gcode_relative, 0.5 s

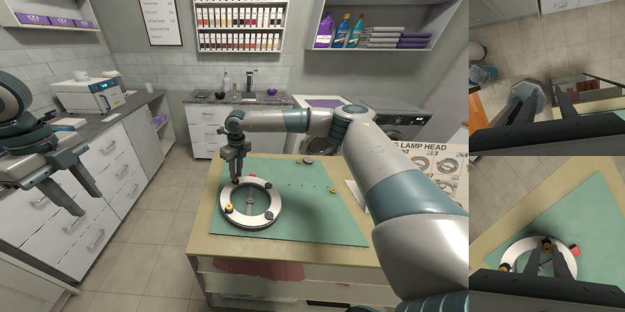R 636 -160 925, 0 0 -100, 43 -90 0, 25. L 471 274 1090, 0 0 -100, 94 -34 0, 44. Base. Camera 140 -21 1416, 78 -21 -60, -26 -97 0

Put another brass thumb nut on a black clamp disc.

T1 G91 G1 X-0.5 Y0.7 Z-0.8 A-0.2 B0.0 C-0.1 S0.0
